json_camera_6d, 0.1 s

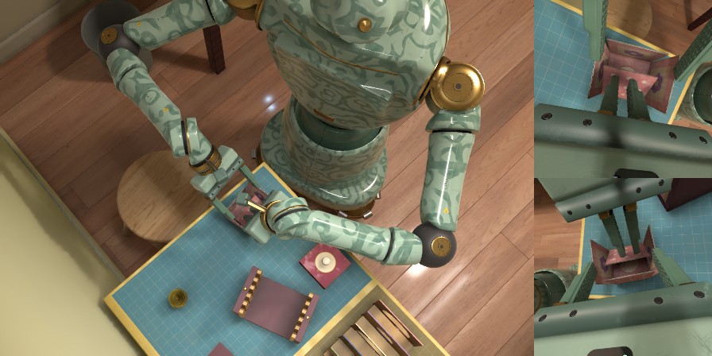R -57 47 1273, 54 62 57, -61 75 -25, 83. L -35 85 1294, -40 3 92, 59 -76 28, 14. Base. Camera 1310, 0 -30 -95
{"right": {"position": [-0.057, 0.047, 1.273], "rotation": [0.585, 0.213, -0.783, -0.609, 0.752, -0.251], "gripper": 0.083}, "left": {"position": [-0.035, 0.085, 1.294], "rotation": [-0.699, -0.654, -0.289, 0.591, -0.756, 0.280], "gripper": 0.014}, "base": [0.000, 0.000, 0.000]}

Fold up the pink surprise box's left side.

{"right": {"position": [-0.057, 0.049, 1.278], "rotation": [0.585, 0.222, -0.780, -0.611, 0.753, -0.245], "gripper": 0.083}, "left": {"position": [-0.042, 0.090, 1.321], "rotation": [-0.701, -0.657, -0.277, 0.611, -0.754, 0.242], "gripper": 0.014}, "base": [0.000, 0.000, 0.000]}
